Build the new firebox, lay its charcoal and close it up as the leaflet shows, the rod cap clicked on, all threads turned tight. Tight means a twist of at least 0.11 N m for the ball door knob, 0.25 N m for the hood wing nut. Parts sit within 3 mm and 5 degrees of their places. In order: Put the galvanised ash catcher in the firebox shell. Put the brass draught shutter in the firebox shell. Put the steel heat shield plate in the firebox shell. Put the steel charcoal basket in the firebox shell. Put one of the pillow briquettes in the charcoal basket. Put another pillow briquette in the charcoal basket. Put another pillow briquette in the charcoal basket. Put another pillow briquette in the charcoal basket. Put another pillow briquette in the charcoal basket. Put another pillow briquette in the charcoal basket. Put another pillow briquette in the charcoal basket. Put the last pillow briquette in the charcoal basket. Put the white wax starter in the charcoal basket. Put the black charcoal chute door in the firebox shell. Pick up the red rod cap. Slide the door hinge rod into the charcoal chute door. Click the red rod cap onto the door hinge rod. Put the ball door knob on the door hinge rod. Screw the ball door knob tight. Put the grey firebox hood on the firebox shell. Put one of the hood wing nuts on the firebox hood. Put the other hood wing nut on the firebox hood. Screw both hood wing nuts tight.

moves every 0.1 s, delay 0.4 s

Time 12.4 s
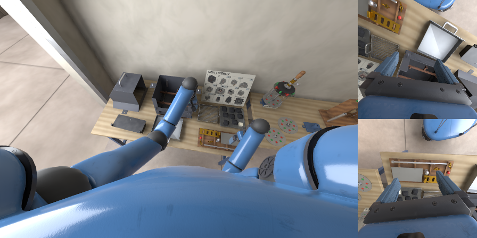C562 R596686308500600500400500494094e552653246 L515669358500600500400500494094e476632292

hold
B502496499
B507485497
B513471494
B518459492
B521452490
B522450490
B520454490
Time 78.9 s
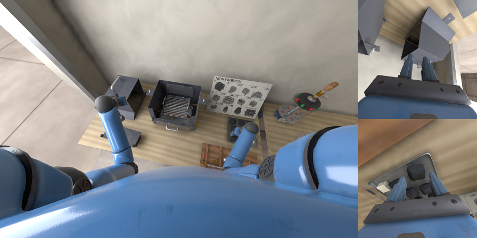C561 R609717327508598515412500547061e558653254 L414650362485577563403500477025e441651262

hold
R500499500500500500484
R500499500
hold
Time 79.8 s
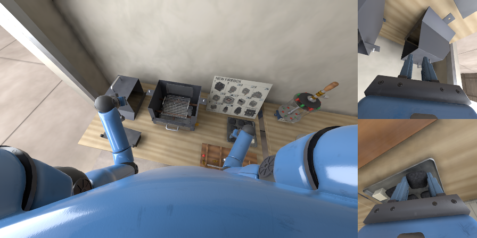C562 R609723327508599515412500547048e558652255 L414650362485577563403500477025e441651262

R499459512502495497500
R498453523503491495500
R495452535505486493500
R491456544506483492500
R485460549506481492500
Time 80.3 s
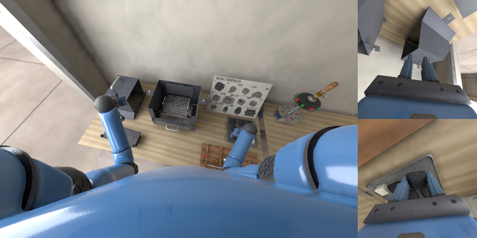C562 R609717328509598516411500546048e558652254 L414650362485577563403500477025e441651262

R479462549506481493500
R473464547506480493500
R468466543505480494500
R463467540504480495500
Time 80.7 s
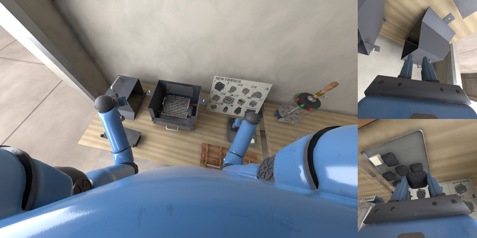C561 R607696342515596525404507528048e560652259 L414650362485577563403500477025e441651262

R459468538503480496500
R455470534502481496500
R451472530502481497500
R447474526501481498500
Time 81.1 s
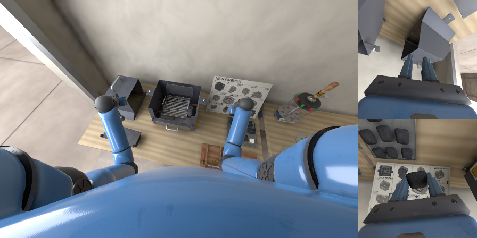C562 R596680363516592537401517499048e561650269 L414650362485577563403500477025e441651262

R445475522500481498500
R444477517498481498500
R442479513497480499500
R440481509496480499500
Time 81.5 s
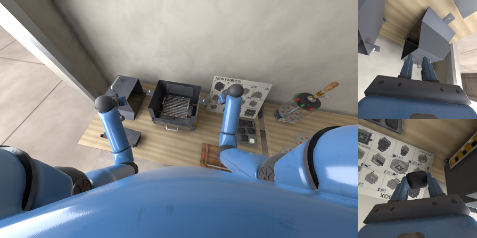C562 R576667379509589544407524471048e559647280 L414650362485577563403500477025e441651261

R438484505496480499500
R437487501495481499500
R437490497493481499500
R437496495492480499500
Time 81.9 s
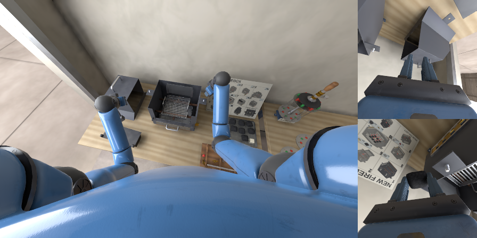C562 R550657387499590543421525444048e553642292 L414650362485577563403500477025e441651262

R437503494491480499500
R439513493490482499500
R444523494490484499500
R453535496492486499500
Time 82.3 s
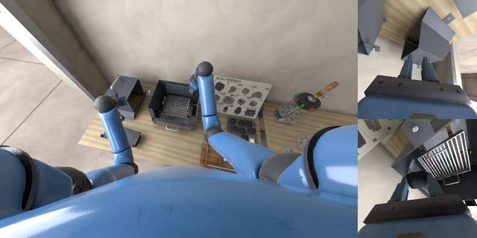C562 R522651388489594533442521421048e543636301 L414650362485577563403500477025e441651262

R463545498493490500500
R477548500495494501500
R487546502498497501500
R492539502499498500500
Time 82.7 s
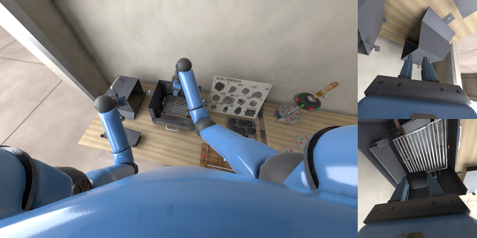C562 R495657385484598515467509406048e532628307 L414650362485577563403500477025e441651262

R495530501
R498517501500500500500
hold
hold
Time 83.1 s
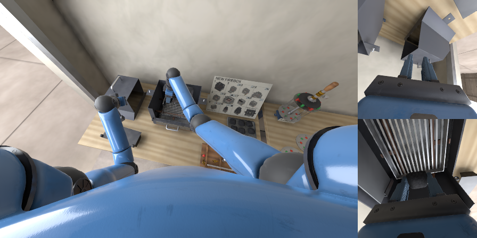C562 R483677385483598505478501402048e526623309 L414650362485577563403500477025e441651261

hold
hold
hold
hold
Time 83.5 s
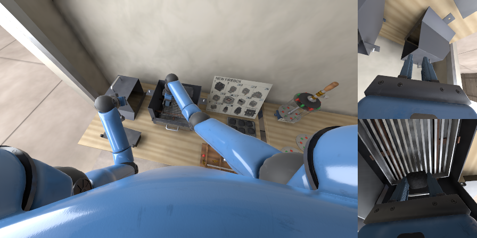C562 R481685385484599504479500402048e525622311 L414650362485577563403500477025e441651261

R501500500
hold
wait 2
R501509499500501501500
R501519498
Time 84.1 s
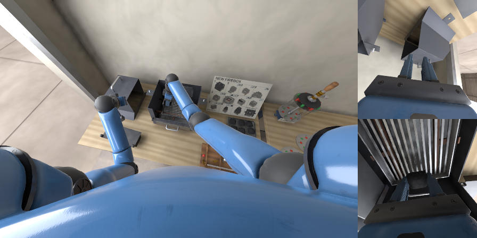C562 R482685385484599504479500402048e525622311 L414650362485577563403500477025e441651261

R501520498499501500500
R500515500500501500510
R500508500500500500506
R500502499500500500500
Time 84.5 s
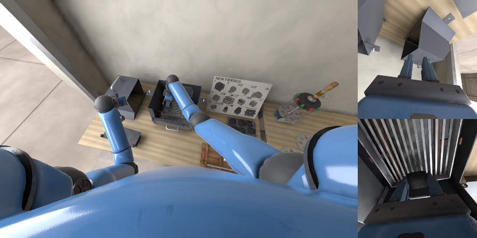C561 R482688385483598504478500402048e526622311 L414650362485577563403500477025e441651262

hold
hold
hold
hold
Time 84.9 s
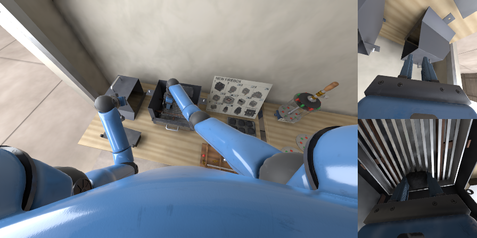C562 R482694385483598503478499403048e525621311 L414650362485577563403500477025e441651261

hold
R502485500
R505468500
R511454502501503501500
R518447506502506502500
R530450510503510502500
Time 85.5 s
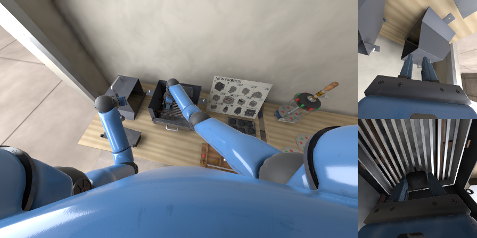C562 R482694385483598503477499403054e525621311 L414650362485577563403500477025e441651261

R541456514504514503500
R551466515504517503500
R558475514504519503500
R562483511503521503500
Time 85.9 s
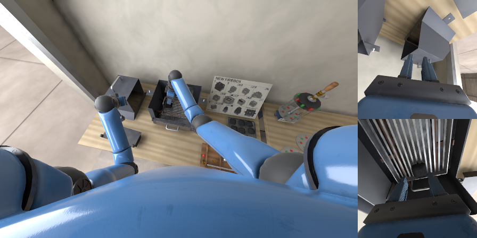C561 R487675386481598506473501404054e529625309 L414650362485577563403500477025e441651262

R563488508502521502500
R564494504501521502500
R564499500500522501500
R564504497499522501500
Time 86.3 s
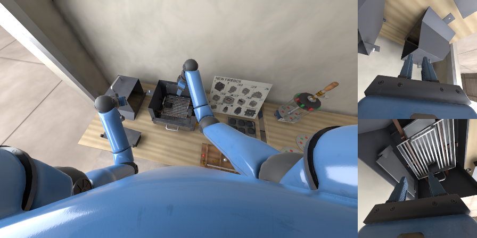C562 R508660392480596517450505414054e539629308 L414650362485577563403500477025e441651261

R563507494499521501500
R563512489498521500500
R562515486496521500500
R559519483495521500500
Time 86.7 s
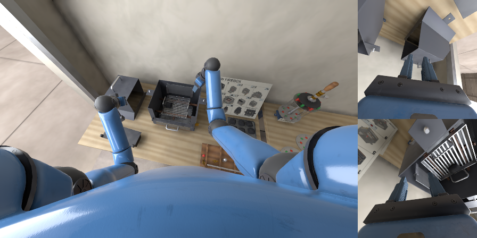C562 R537656394484595525424505435054e551632306 L414650362485577563403500477025e441651262

R557522481495521500500
R555526478494520500500
R552530477493520500500
R548534475493519500500
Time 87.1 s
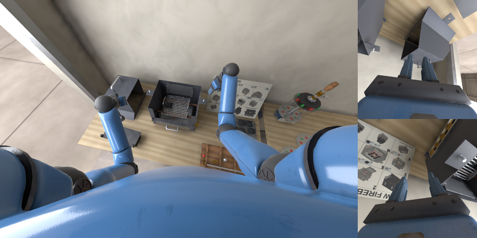C562 R565661390491596526407501463054e561636301 L414650362485577563403500477025e441651262

R544539474492517500500
R539543475492516500500
R534547477492514500500
R527551481493511500500
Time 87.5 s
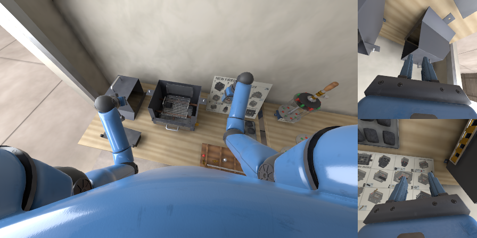C561 R589673380498598518400499494054e569638296 L414650362485577563403500477025e441651262

R520552485495508500500
R512544490497505500500
R506531494498503500500
R502515498
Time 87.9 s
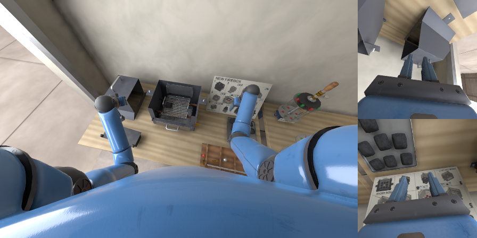C561 R607693369500600506402499519054e574639293 L414650362485577563403500477025e441651262

R500504500
hold
hold
hold
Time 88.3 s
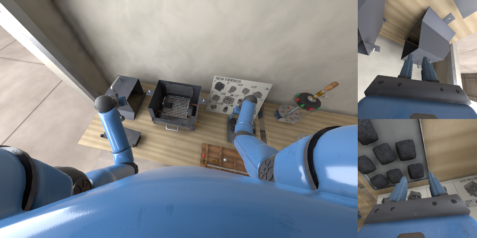C562 R613712364499600500404499528054e578637294 L414650362485577563403500477025e441651261

R500511499500501500500
R501522498500502499500
R501523498
R501518499
R501510500
